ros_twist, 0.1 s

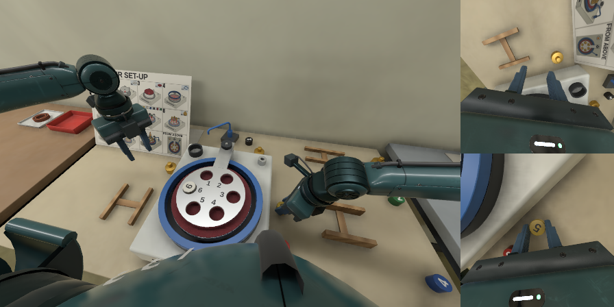R 366 -82 826, 17 30 -94, 86 -50 -1, 30. L 390 341 933, 1 0 -100, 87 -50 0, 41. Base. Head 12 45. Camera 109 17 1266, 69 15 -71, 21 -98 0

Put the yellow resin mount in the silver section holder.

right_twist: {linear: {x: -0.009, y: 0.020, z: 0.208}, angular: {x: 0.00, y: 0.00, z: 0.00}}
right_gripper: {position: 0.000}
left_twist: {linear: {x: 0.000, y: 0.000, z: 0.000}, angular: {x: 0.00, y: 0.00, z: 0.00}}
left_gripper: {position: 0.041}
cmd_vel: {linear: {x: 0.000, y: 0.000}, angular: {z: 0.00}}
head: {pan: 0.00, tilt: 0.00}
